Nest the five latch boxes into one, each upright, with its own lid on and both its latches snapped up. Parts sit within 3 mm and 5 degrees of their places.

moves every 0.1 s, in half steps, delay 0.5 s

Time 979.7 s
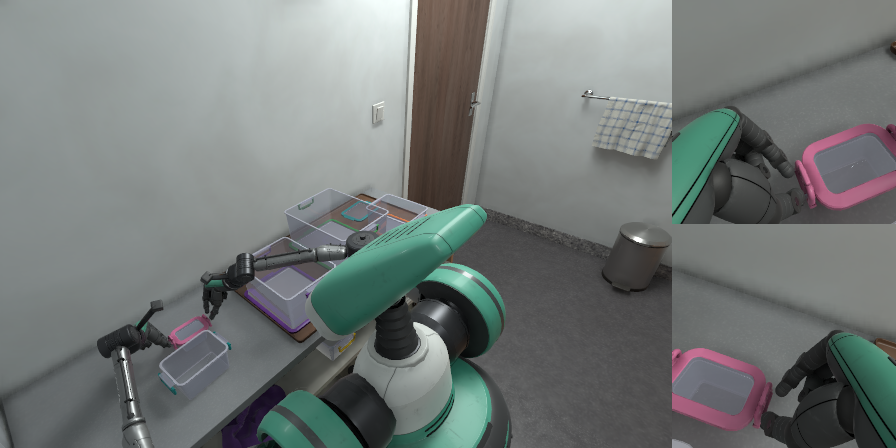C533 R394698441470591470429500570008t518530625i516563626m506544574r490540566l478539560e512649443 L368698416530591530571500430005t515469624i516442624m506456575r490459566l478461560e415675315

L500500500
hold
hold
hold
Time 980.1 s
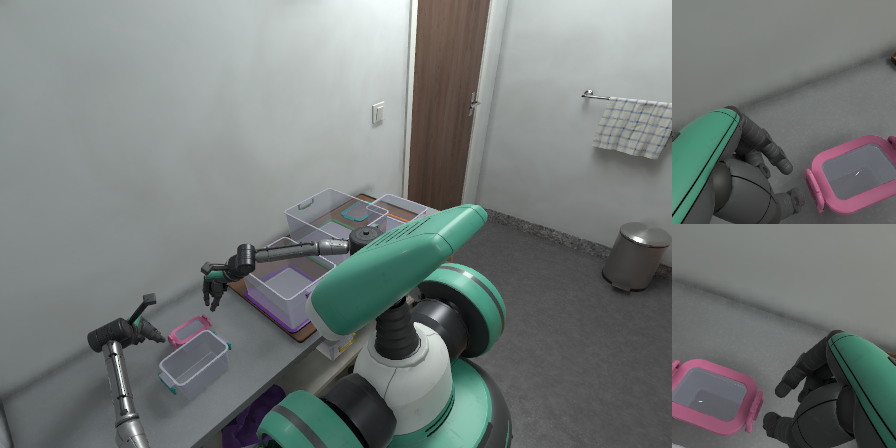C533 R395692442470591470429499570007t515531625i516563626m506544574r490540566l478539560e513647444 L367692416530591530571500429006t516469624i515439625m506456575r490459566l478461560e414673315

R510492502 L500498500499500501500t500506500i500493500
R523482503501498499500 L501500501497500503500t500511500i500488500
R541466508504498499500 L503500503496500504500t500516500i500483500
R556454509507498496500 L506498503494500506500t500514500i500486500
R572442511510496496500 L506498503493500510500
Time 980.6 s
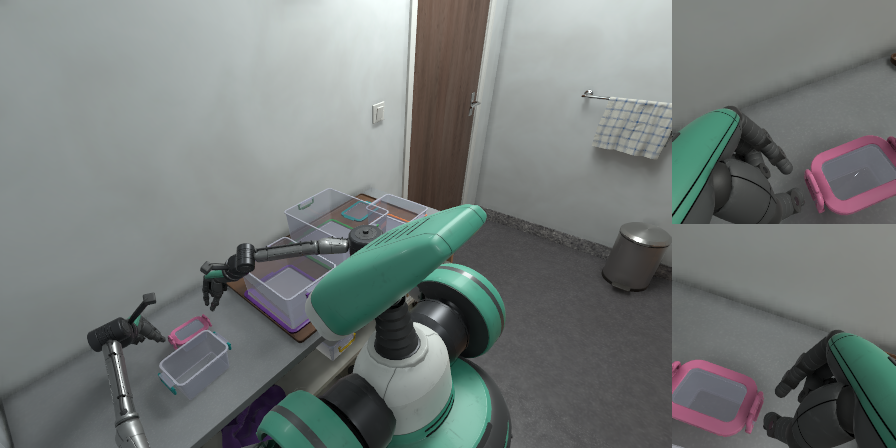C533 R395692442470591470429500570007t515531625i516563626m506544574r490540566l478539560e513646444 L367692416530591530571500429006t516469624i515439625m506456575r490459566l478461560e414673315

R582434512510496496500e573460535 L506498503490500510500
R589434514510496496500e575460531 L506500506489500511500
R592440514510496493500e577464525 L507498507487500513500
R597450514511494492500 L507500507486500514500
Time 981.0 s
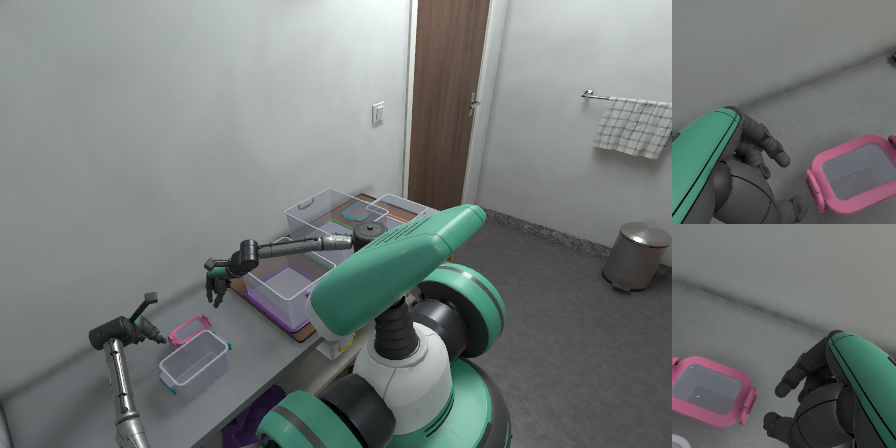C533 R401687443471592472428498570007t515531625i516563626m506544574r490540566l478539560e520643449 L367692416528592528571500430025t515481625i515425625m506456575r490459566l478461560e414672316

R602458515513494493500 L506500506486500514500
R603468517513494493500 L507500507484500515500
R606474517513494493500 L510500507484500515500
R609476517513494493500 L508500509484500515500
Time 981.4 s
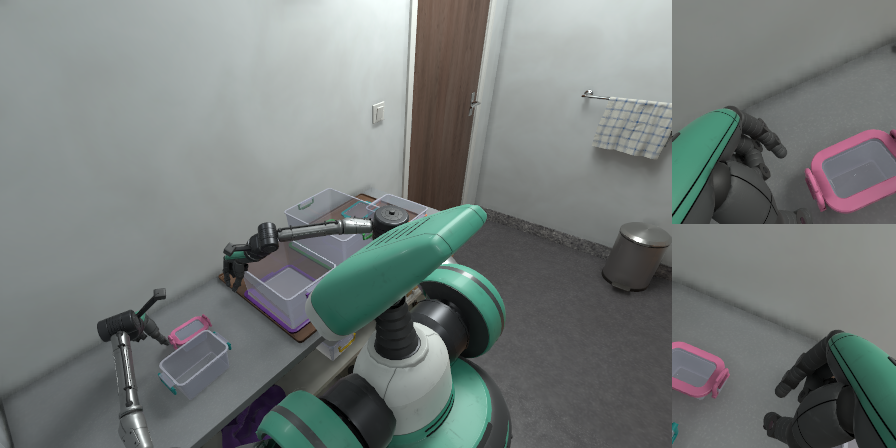C533 R418674446474594479427495568007t515531625i516563626m506544574r490540566l478539560e536635455 L368692417521595521571500430035t515487624i515419625m506456575r490459566l478461560e413671318

R609478517513496493500e599494496 L507498507484500515500
R609478517513496493500 L507500507486500514500
R609478517513494493500 L507500507487500513500
R609478517513494490500 L506500506489500511500
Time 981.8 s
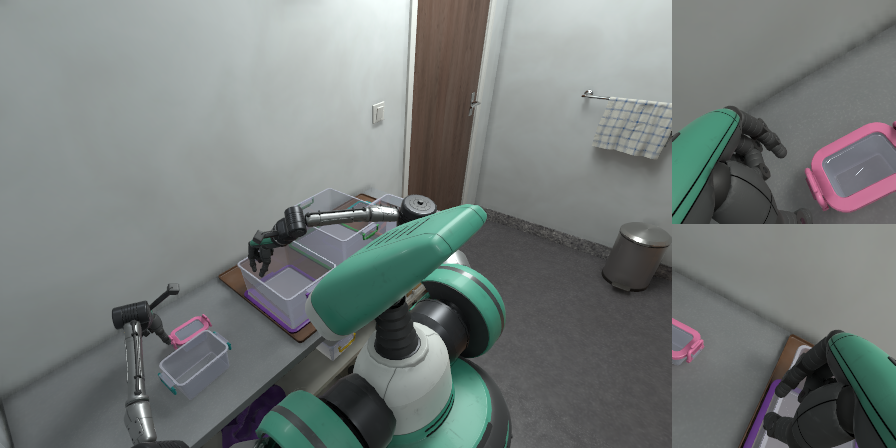C533 R440666450478597487424492564007t515531625i516563626m506544574r490540566l478539560e556633458 L369692418510599510571500430035t515487624i515419625m506456575r490459566l478461560e413669321

R606480517511494492500 L506500503489500511500
R596482515510496493500 L504500504490500510500
R582484512510496493500 L503500503493500507500
R559488509509496494500 L501502501496500504500
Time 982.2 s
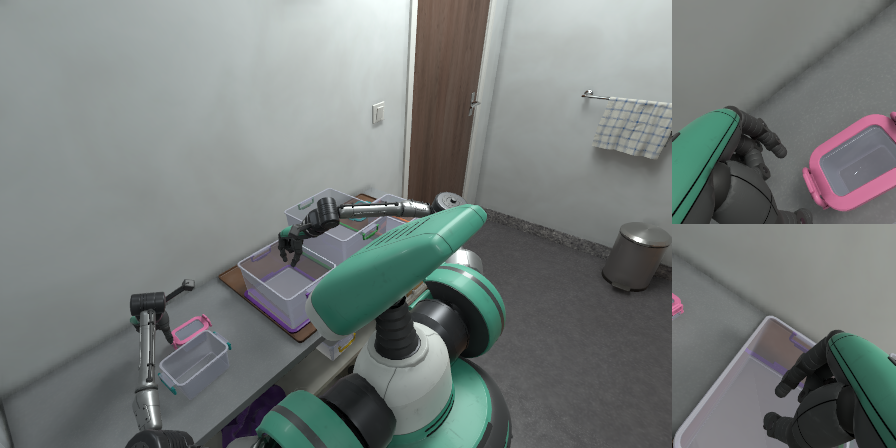C533 R463661454482598497422488561007t515531625i516563626m506544574r490540566l478539560e577633456 L370692419500600500571500430035t515487624i515419625m506456575r490459566l478461560e414667324

R537492506 L501502501497502503500
R517496503501500499500
hold
hold
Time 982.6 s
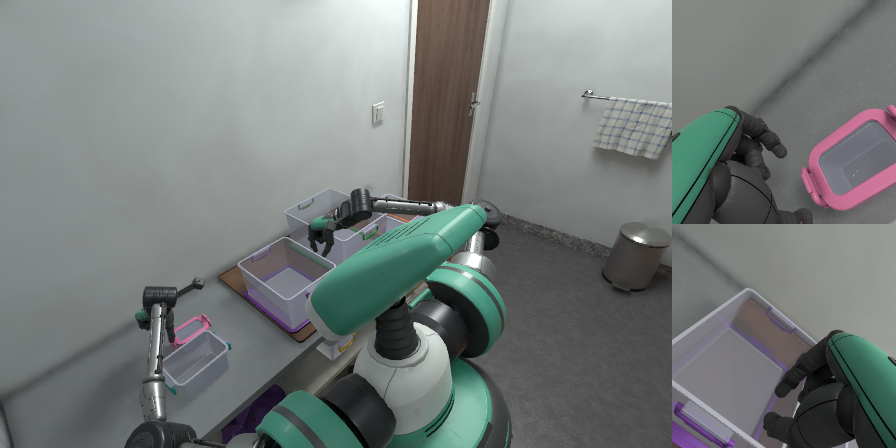C533 R484657458486599505419486557007t515531625i516563626m506544574r490540566l478539560e594637450 L371692420492599492571500430035t515487624i515419625m506456575r490459566l478461560e414666327

hold
L501504499500498500500
L503512500
L503524500500498500500
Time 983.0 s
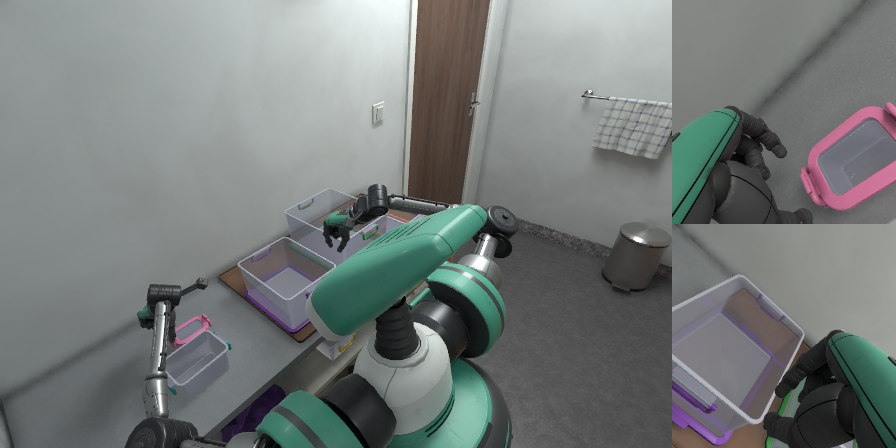C533 R491656459488599508418486556007t515531625i516563626m506544574r490540566l478539560e598639447 L371693420490599490571500429035t515487624i515419625m506456575r490459566l478461560e414666327

L500530500e500506494
L500534500
L500530500
L501524499
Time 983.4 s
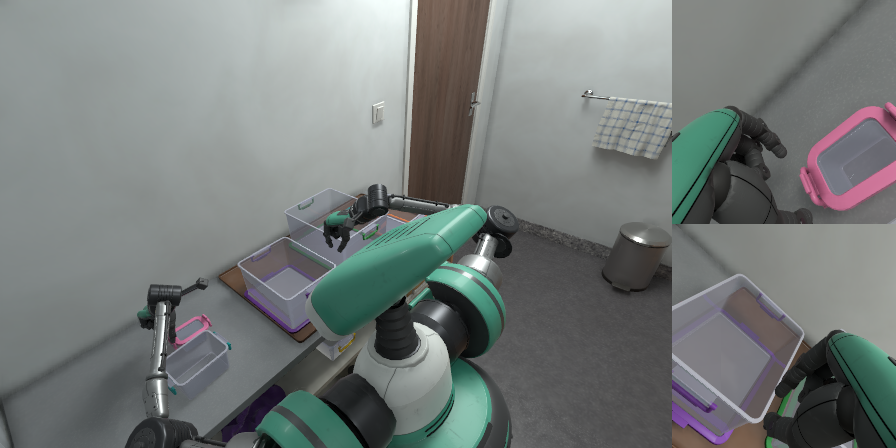C533 R491656459488599508418486556007t515531625i516563626m506544574r490540566l478539560e598639448 L371694420490599490571500430035t515487624i515419625m506456575r490459566l478461560e414667327

L501514499
L500506500
L500502500
hold
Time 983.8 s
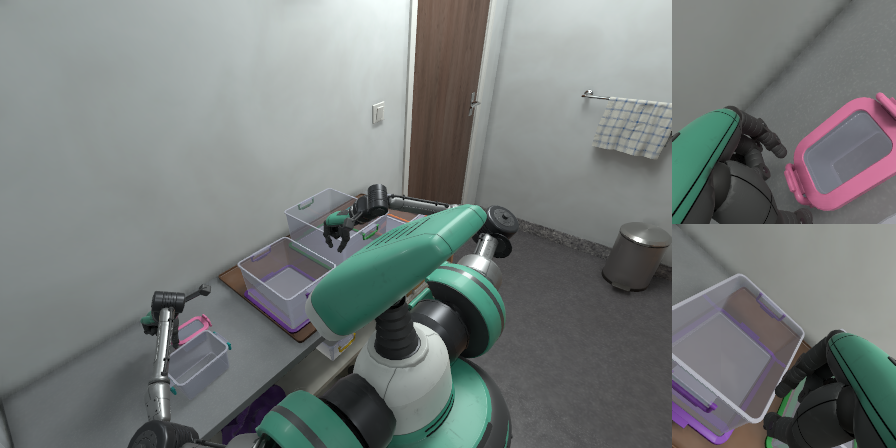C533 R491656459488599508418486556007t515531625i516563626m506544574r490540566l478539560e598639448 L371700420491599490572500430035t515487624i515419625m506456575r490459566l478461560e415669327

hold
hold
hold
L499498499
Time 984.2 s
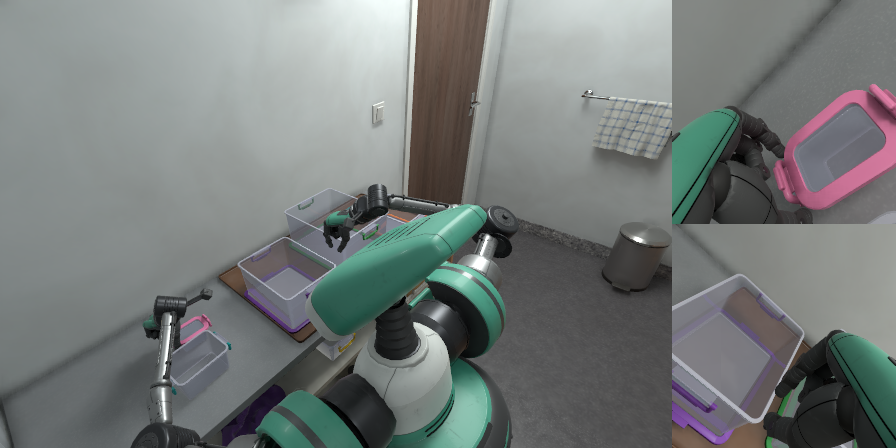C533 R491656459488599508418486556007t515531625i516563626m506544574r490540566l478539560e598639448 L371703420491599490572500430035t515487624i515419625m506456575r490459566l478461560e415669326

hold
hold
L500498500
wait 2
Lt500493500i500506500
Lt500488500i500511500
Lt500495500i500506501
Lt500494499i500505500m500500499r500500499l500500499
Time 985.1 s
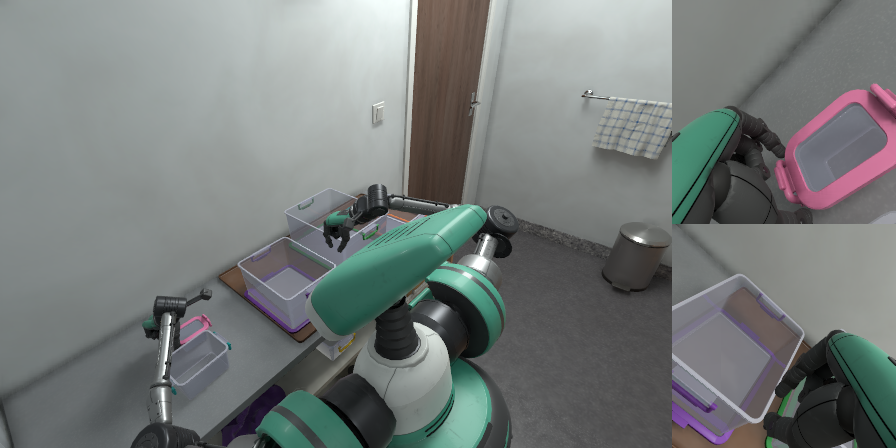C533 R491656459488599508418486556007t515531625i516563626m506544574r490540566l478539560e598639448 L371702420491599490572500430035t515487624i515419625m506456575r490459566l478461560e415669326

Lt500487497i501512497m500500497r500500497l500500497
Lt501479495i502520495l501500497
L500496500m500500497r500500497
L500490500t502479495i503521495m500500497r500500497l501499498
L500482500m500500497l501499498
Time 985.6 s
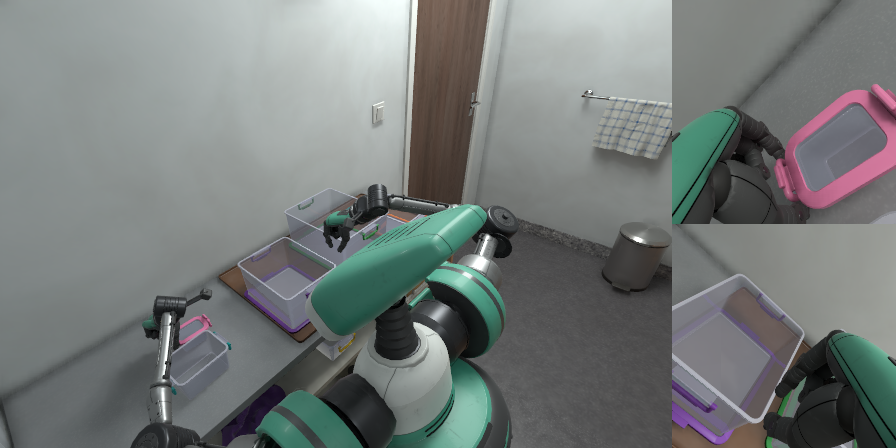C533 R491656459488599508418486556007t515531625i516563626m506544574r490540566l478539560e598639448 L371702420491599490572500430025t515481625i515426626m506456575r490459566l478461560e415669326

L501474499m500500497r500500497l500500498
L501466499m500500497r500499497l500500498
L500464500
L500468500i501520495m500500497r500499497l500499498
